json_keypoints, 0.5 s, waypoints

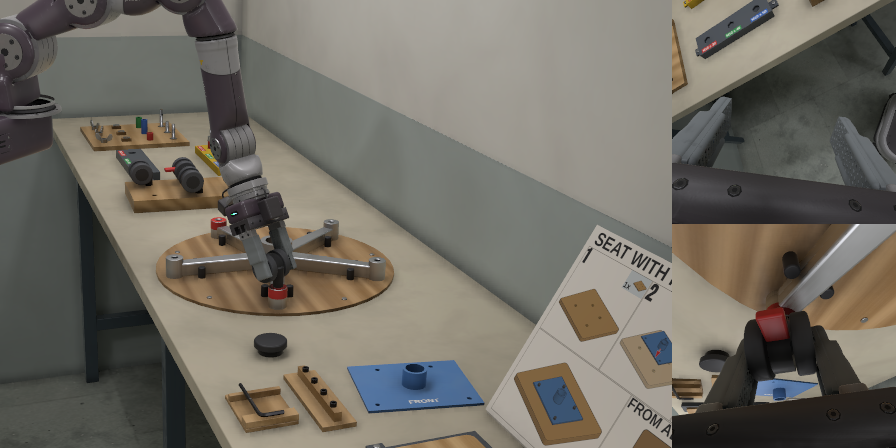R 129 -647 935, -15 -46 -88, 96 -29 -1, 51. L 437 247 1071, 46 -50 -73, -88 -22 -41, 94. Base. Camera -1292 -1335 1549, 88 36 -32, 39 -92 4
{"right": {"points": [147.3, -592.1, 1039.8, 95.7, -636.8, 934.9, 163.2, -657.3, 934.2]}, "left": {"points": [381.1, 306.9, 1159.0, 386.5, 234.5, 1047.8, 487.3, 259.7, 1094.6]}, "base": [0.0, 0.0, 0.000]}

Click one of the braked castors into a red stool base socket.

{"right": {"points": [146.8, -590.5, 1024.6, 99.9, -636.2, 919.6, 157.9, -653.8, 918.8]}, "left": {"points": [380.8, 308.0, 1159.0, 386.0, 235.6, 1047.7, 486.9, 260.8, 1094.4]}, "base": [0.1, 0.0, 0.000]}
